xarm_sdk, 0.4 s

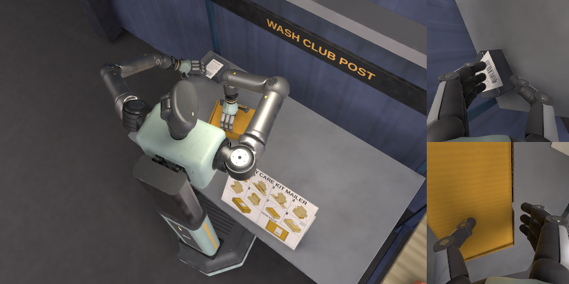R 406 18 109, -27 -4 -96, -95 -12 27, 82, tips 0 -50 145, 23 49 147, 0 49 147, -23 49 147. L 621 318 86, 43 -63 -65, -36 53 -76, 43, tips 0 31 145, 23 -29 147, 0 -29 147, -23 -30 147. Base. Camera -398 -545 1864, 34 30 -89, 48 -87 -11
right.set_servo_cartesian([405.9, 18.1, 109.0, 164.2, -0.3, -82.7])
right.set_gripper_position(550)
right.move_thumb(0.0, -50.4, 144.9)
right.move_index(23.0, 48.7, 146.6)
right.move_middle(0.0, 48.9, 146.7)
right.move_ring(-23.0, 49.1, 146.9)
left.set_servo_cartesian([621.4, 317.7, 85.7, -130.3, 0.2, -145.6])
left.set_gripper_position(289)
left.move_thumb(0.0, 31.4, 144.7)
left.move_index(23.0, -29.4, 146.6)
left.move_middle(0.0, -29.3, 146.5)
left.move_ring(-23.0, -29.5, 147.0)
base.move(0.0, 0.0, 0.0)

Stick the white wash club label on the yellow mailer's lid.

right.set_servo_cartesian([408.0, 5.0, 132.1, 164.2, 2.2, -82.7])
right.set_gripper_position(496)
right.move_thumb(0.0, -44.4, 144.9)
right.move_index(23.0, 41.7, 146.6)
right.move_middle(0.0, 42.9, 146.7)
right.move_ring(-23.0, 43.1, 147.0)
left.set_servo_cartesian([631.9, 306.5, 81.9, -130.3, 0.2, -145.5])
left.set_gripper_position(235)
left.move_thumb(0.0, 26.4, 144.7)
left.move_index(23.0, -24.4, 146.6)
left.move_middle(0.0, -24.3, 146.5)
left.move_ring(-23.0, -23.5, 147.0)
base.move(-0.1, 0.2, 0.0)
